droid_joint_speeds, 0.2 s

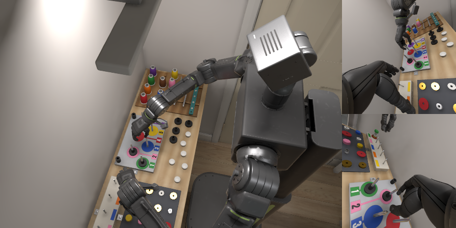R joints 35 31 -60 103 32 -60 22, 490 -45 127, 0 0 -100, 79 61 0, 17, tips 13 19 104, 13 60 105, 5 38 64, -8 34 55, -18 33 50. L joints 17 47 -25 115 63 -69 -19, 452 189 196, 0 0 -100, -57 82 0, 81, tips 13 10 103, 18 -89 104, 3 -89 105, -11 -90 102, -24 -88 86. Torso joints 819. Base. Camera 236 504 1201, 12 -54 -83, -98 -21 0

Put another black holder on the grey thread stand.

[-0.58, 0.51, 0.08, 0.65, -0.45, 0.08, 0.41, 0.79, 0.000, 0.000, 0.000, 0.000, 0.000, 0.000, -0.001, -0.004, -0.007, 0.000, 0.000, 0.000, 0.000, 0.000, 0.000, 0.00, 0.00, 0.00, -0.01, 0.00, 0.00, -0.01, 0.00, 0.000, 0.000, 0.000, 0.000, 0.000, 0.000, 0.000, 0.000, 0.000, 0.000, 0.000, 0.000, 0.000, 0.000, 0.000, 0.000, 0.000, 0.000, 0.00]
